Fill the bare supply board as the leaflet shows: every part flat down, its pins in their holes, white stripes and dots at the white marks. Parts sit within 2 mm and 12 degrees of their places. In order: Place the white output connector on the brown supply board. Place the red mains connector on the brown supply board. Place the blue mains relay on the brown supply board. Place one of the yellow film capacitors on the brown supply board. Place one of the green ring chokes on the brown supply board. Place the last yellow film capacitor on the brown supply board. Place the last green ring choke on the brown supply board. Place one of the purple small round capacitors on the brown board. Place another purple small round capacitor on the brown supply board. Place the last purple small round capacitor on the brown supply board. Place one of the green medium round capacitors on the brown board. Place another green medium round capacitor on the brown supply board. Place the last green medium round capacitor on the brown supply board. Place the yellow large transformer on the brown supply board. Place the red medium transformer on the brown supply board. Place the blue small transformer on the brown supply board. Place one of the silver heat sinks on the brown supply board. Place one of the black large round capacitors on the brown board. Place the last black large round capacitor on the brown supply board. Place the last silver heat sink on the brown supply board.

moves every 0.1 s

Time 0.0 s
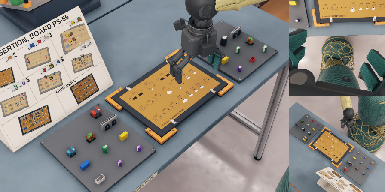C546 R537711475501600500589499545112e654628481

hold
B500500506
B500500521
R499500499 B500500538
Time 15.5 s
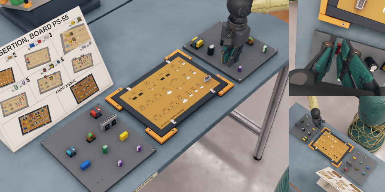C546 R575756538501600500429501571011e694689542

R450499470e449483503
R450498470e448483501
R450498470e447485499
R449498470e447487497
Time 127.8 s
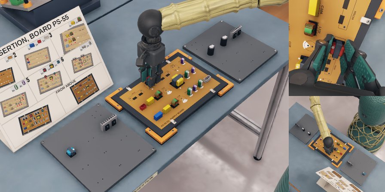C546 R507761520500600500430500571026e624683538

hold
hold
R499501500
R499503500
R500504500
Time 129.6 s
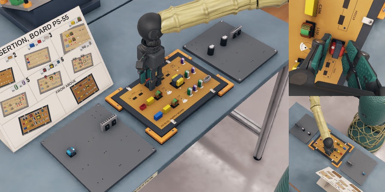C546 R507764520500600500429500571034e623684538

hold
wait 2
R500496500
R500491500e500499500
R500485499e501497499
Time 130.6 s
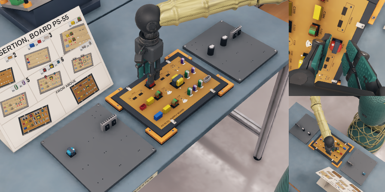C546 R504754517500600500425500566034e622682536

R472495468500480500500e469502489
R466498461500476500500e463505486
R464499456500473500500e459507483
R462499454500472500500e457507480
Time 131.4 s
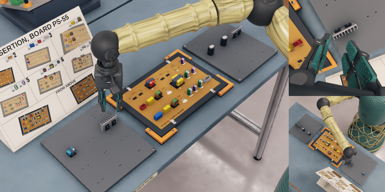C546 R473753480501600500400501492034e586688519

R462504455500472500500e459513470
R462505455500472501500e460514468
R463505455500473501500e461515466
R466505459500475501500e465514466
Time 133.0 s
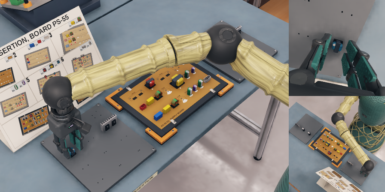C546 R446763448500600500429501429034e557701493

R500511499
R500508499e499507502
hold
hold
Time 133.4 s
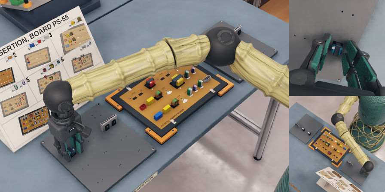C546 R446766448500600500429500429034e556703494

hold
R500500500500500500466
hold
hold
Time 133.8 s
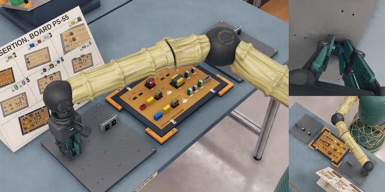C546 R446766448500600500429500429021e556703494

hold
hold
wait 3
R500494500
R501487501
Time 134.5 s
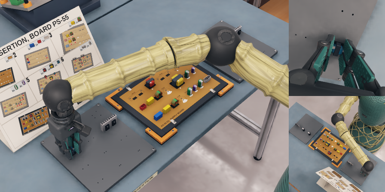C546 R446764448500600500429500429021e556703494

R506482506500503500500
R513480513500507500500
R522479524500511500500e522486523
R530481533499515500500e530486532
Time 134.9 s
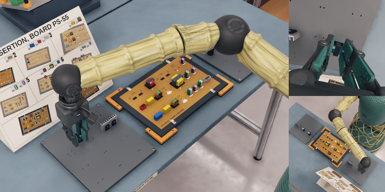C546 R451757454500600501422500437021e563697499

R536488541499519500500e537486537
R540495545500521499500e540488538
R541499547500522499500e542490537
R542499548500523499500e544489534
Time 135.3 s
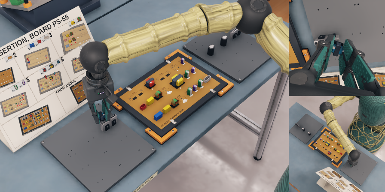C546 R470754475499600500405500468021e580691516

R542499547500523499500e545491531
R541499547499522499500e545492529
R541500547499522499500e545493526
R542499547500522499500e546494524
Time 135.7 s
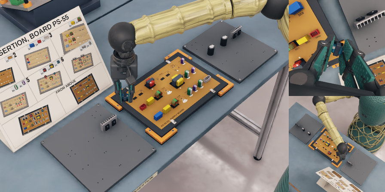C546 R488754496500600500400500501021e601687529

R542499546500522499500e546496522
R541499546500522499500e546495519
R542500547500522499500e546496517
R542500547500522499500e546498515
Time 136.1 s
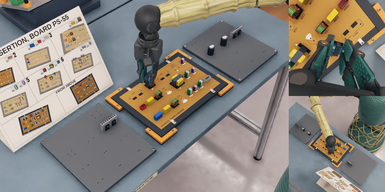C546 R507753517500600500406500535021e622685538

R541500547500522499500e545498512
R540500545501522499500e543499510
R537503541501520499500e539501509
R532507536500517500500e533504508
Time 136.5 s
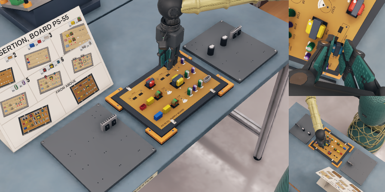C546 R524755536500600500422500562021e641685543

R523514528500513500500e524506506
R516519518501508499500e514508505
R508515508501504499500
R502508502
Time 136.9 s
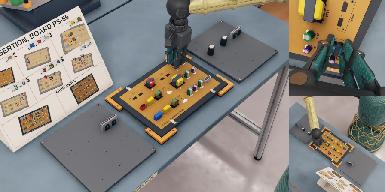C546 R530761543501600500429500571021e649689546

hold
hold
hold
R500502500
R500504500
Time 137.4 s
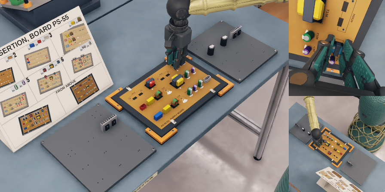C546 R530762543501600500429500571021e649689546

R500504500
R500502499
R499501500
hold
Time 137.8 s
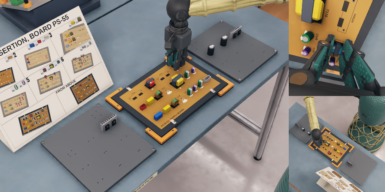C546 R530763543501600500429500571021e649689546

R500501499
hold
R500504499
R500505500
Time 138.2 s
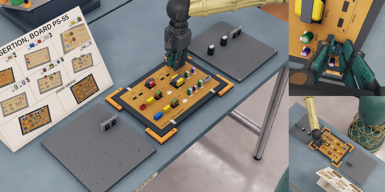C546 R530764543501600500429500571021e648689546

hold
hold
R500501500500500500510
R500501500500500500508
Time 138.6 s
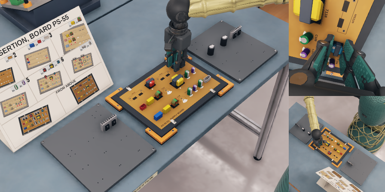C546 R530765543501600500429500571030e648689546

hold
hold
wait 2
R500497500
R500492500
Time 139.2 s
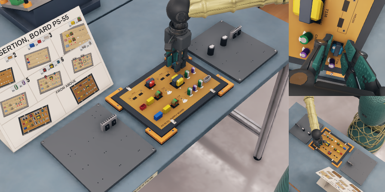C546 R530764543501600500429500571029e649689546

R499486499
R500483500e502495498
R506481504e508498500
R514482511e516497500
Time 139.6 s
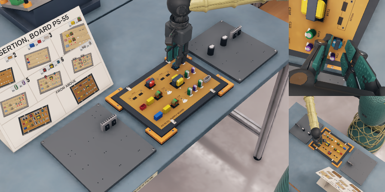C546 R531757544501600500429500571029e650687545

R524487518e524498501
R532492525e532501502
R539495531e538506503
R543495534e541509503
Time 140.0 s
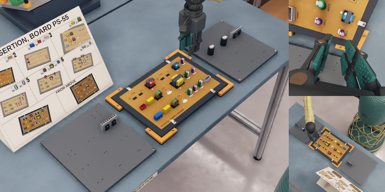C546 R544753554500600500429500571029e664688546

R545496535e541509501
R545497535e539509500
R544498535e538510499
R544500535e536511498
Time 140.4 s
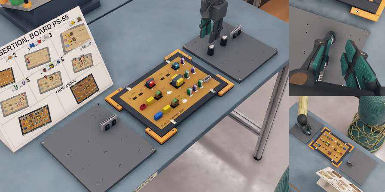C546 R564752570500600500429500570029e682693547

R545502534e535512497
R544502534e533513497
R540502531
R534504527
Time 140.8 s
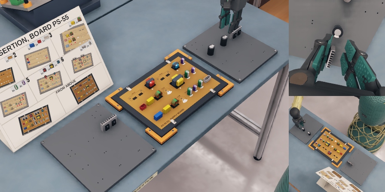C546 R583753585500600500429500570029e696698545

R526509521
R517514513
R508512506
R501507501
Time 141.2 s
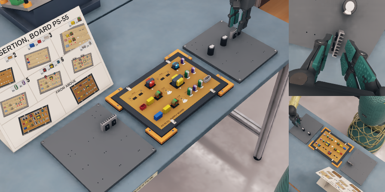C546 R592758592500600500429500571029e702701544

hold
R499500499500500500500
R500499499
hold
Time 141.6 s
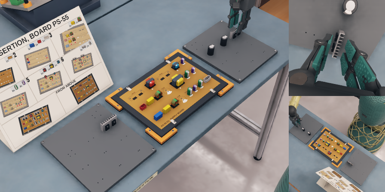C546 R592758592500600500429500571029e702701545

hold
hold
R499499499
R498499499
hold
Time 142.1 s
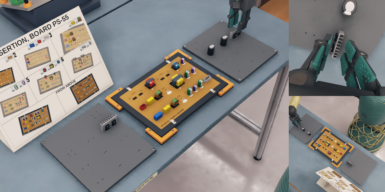C546 R591758592500600500429500571029e702701545

hold
hold
R500509499e501507502
R501517499
R501516500
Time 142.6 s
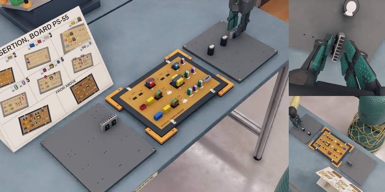C546 R591761592500600500429500570029e702703545

R500509500
R499504499
hold
hold
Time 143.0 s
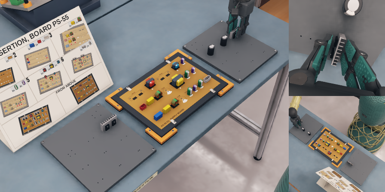C546 R591765592500600500429500570029e702704545

R500499500500500500471
R500499499
hold
hold
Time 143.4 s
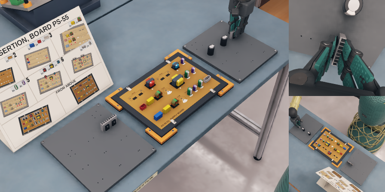C546 R591765592500600500429500570015e702704545

hold
hold
R500494500
R499486499
R493471494
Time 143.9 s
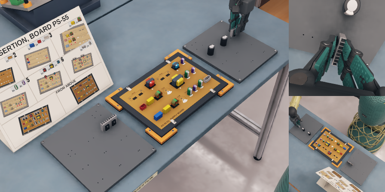C546 R591761591500600500429500571015e702703545

R485463488e489486499
R475473479e483488501
R466491472e478490503
R460500467e472489504
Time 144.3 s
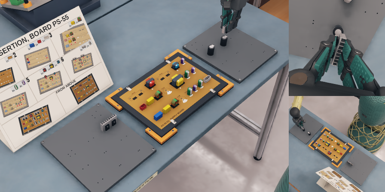C546 R579752582501600500429500571015e695697545

R456500464e468489504
R453499462e465488503
R453499462e464486501
R454500462e462488501
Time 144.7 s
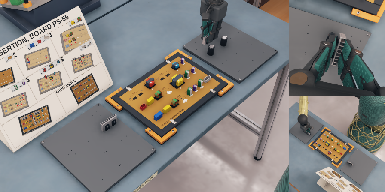C546 R559752565501600500429501571015e680691546

R455500462e461490500
R455500463e460491499
R454501462e458491497
R454502462e456492496
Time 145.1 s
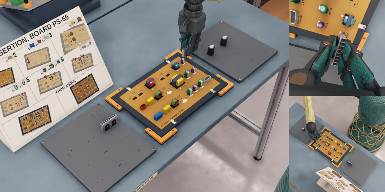C546 R539752548501600500429501571015e661687546

R455502463e457493495
R458502466e460494494
R464504471e465496493
R474513478e473502496
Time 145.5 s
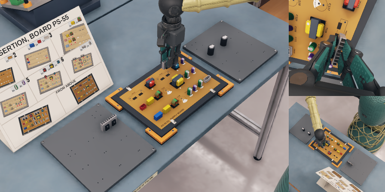C546 R523754536501600500429501571015e642684543

R483520486e482507500
R492516494
R497508498
R500502499
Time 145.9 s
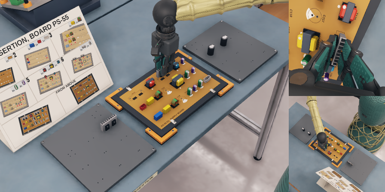C546 R519760532500600500429500571015e637686543

hold
hold
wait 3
R501500500
hold
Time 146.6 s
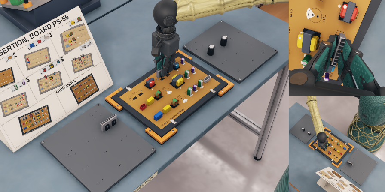C546 R519760532500600500429500571015e637686543

hold
hold
R499501500
R499503500
R500503500
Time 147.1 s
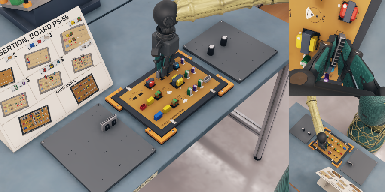C546 R519761532500600500429500571015e637686543

R500502500
R500501500
hold
R500501499
hold
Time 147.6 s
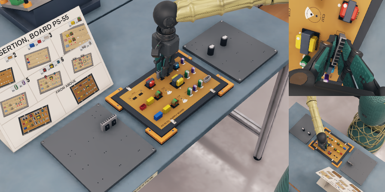C546 R519762532500600500429500571015e637687543

R500504499
R500505500
hold
hold
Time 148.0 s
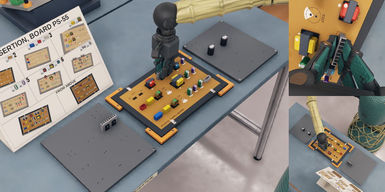C546 R519763532500600500429500571015e637687543

R500501500500500500510
R500501500500500500508
hold
hold
